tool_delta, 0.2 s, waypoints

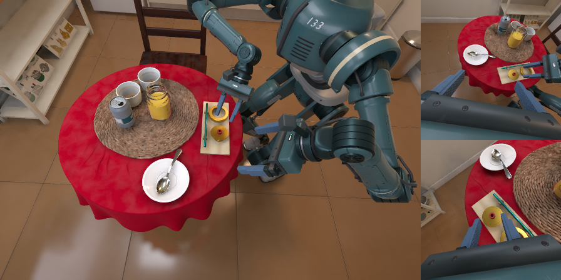R 85 613 481, -30 77 -56, -88 1 48, 44. L 125 459 262, -64 71 30, 42 0 91, 110. Base. Camera 706, 5 85 53, 100 -5 0

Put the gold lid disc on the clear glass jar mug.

R500501505500500500492 L500500500 B500500500
